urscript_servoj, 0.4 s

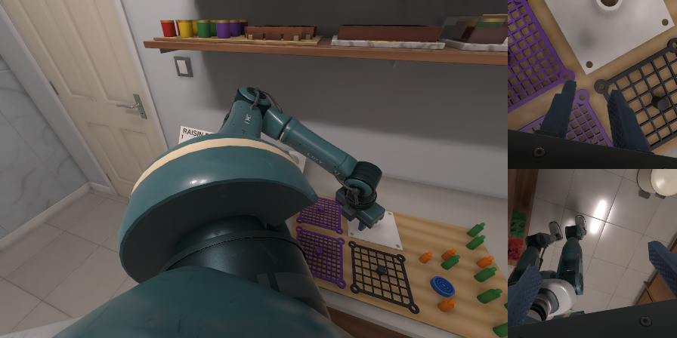R joints 10 131 22 115 -38 98 -147, 285 -305 477, 0 0 -100, 0 -100 0, 110. L joints 90 77 -113 119 -121 61 69, 422 364 111, 33 9 -94, 28 -96 0, 34. Torso joints 485. Base. Head 77 38. Camera 49 84 585, 18 77 -62, 97 -22 0
servoj([0.1789, 2.2939, 0.3918, 2.0047, -0.6679, 1.7021, -2.5586]) # right
rq_move(0) # right
servoj([1.5722, 1.3391, -1.9729, 2.0775, -2.1201, 1.0700, 1.2081]) # left
rq_move(176) # left
set_torso([0.485])
set_base([0.000, 0.000, 0.0000])
set_head([1.3456, 0.6638])

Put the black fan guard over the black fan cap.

servoj([0.1798, 2.2943, 0.3925, 2.0038, -0.6669, 1.7034, -2.5588]) # right
servoj([1.4958, 1.0498, -1.9909, 2.0519, -2.2239, 1.1012, 1.4772]) # left
set_head([1.3443, 0.6636])
